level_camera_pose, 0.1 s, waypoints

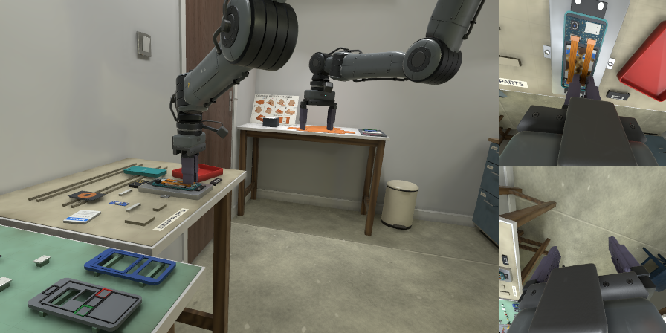R 238 103 1045, 0 100 0, 97 0 25, 94. L -152 232 781, 0 100 0, 27 0 96, 14. Base. Camera 268, 1 24 97, 100 -4 0
R560526511500600500597500525094 L462558445500600500527500596014 B500500500

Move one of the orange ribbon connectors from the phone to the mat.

R559526511 L462558445500600500528500596000
